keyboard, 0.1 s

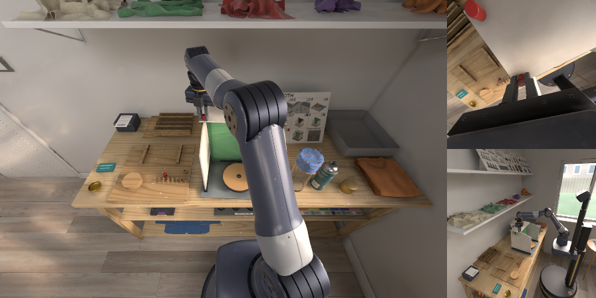R -81 445 568, 0 100 0, 96 0 -26, 17. Base. Head 0 49. Camera 786, 0 75 66, 100 0 0

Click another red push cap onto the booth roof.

> r3 x17
